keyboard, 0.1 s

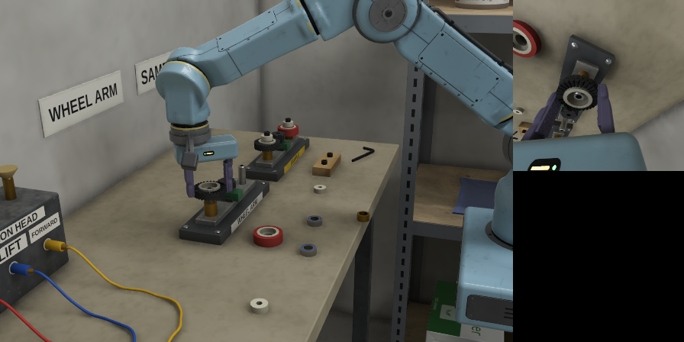R -119 402 965, 0 100 0, -95 0 -30, 55. Camera 1337, -1 36 93, 100 3 0

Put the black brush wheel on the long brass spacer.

> f4 x9
